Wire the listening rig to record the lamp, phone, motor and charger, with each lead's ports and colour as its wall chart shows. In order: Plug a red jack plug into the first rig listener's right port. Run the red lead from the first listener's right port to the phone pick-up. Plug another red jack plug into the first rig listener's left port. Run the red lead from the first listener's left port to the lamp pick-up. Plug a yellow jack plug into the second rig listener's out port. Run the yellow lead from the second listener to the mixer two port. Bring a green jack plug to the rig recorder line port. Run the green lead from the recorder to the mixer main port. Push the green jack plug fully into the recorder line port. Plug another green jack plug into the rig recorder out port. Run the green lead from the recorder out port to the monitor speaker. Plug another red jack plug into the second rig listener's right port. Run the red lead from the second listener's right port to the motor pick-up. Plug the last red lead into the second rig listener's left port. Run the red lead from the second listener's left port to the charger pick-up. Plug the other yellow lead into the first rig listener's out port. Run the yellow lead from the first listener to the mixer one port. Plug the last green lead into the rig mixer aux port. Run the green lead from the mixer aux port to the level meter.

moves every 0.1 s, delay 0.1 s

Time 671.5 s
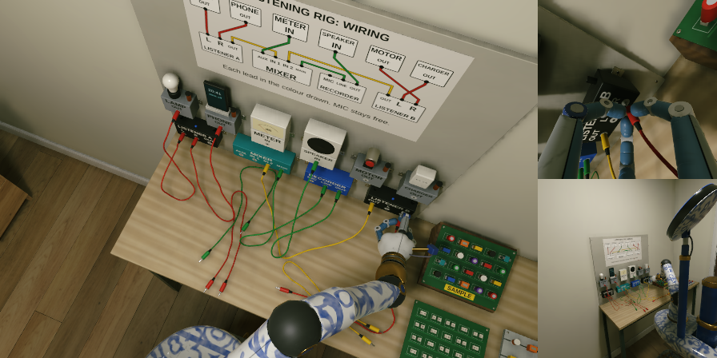C568 R594793338534544583484590459010t500489632i512507634m488506634e515713264

R501498503i493497495
R501498502i492497495m508498496
R501500502m509498495
R501502502i491497495
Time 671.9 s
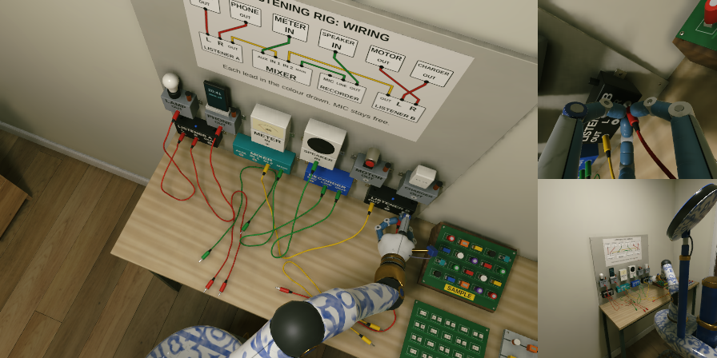C568 R595793338534541585485591462009t500489632i512506634m488506634e515713264

hold
R500500502m510497495
R500499502i490498494
Rm511497494
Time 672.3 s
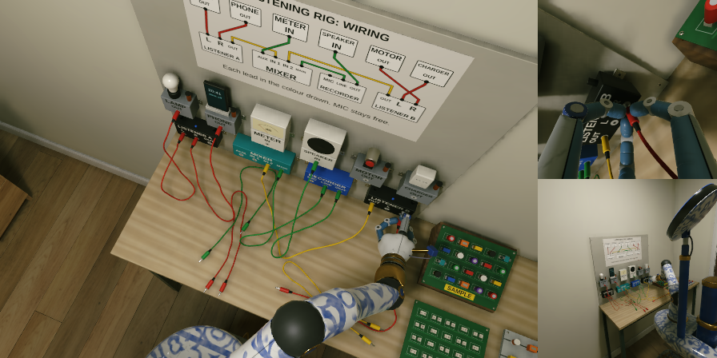C568 R595793339534541585485591462009t500489632i512506633m488506633e516714264

Ri489498494
hold
hold
R500501502i488498493m512497493
R500502501501501500500
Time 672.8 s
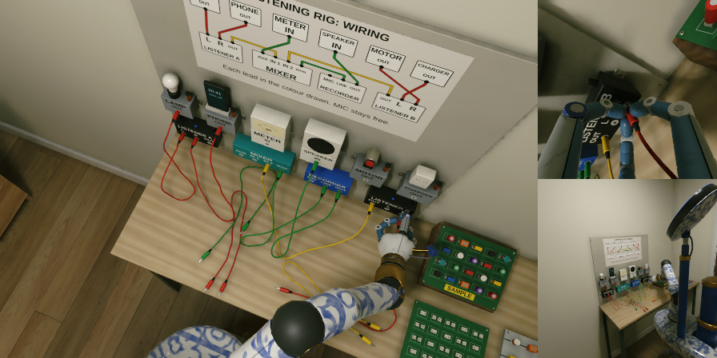C568 R595793339534541585485591462009t500489632i512506633m488506633e516714264

R500503502m513497493
R501503504i487498492
R500501505m513497492
R499499504m513497492
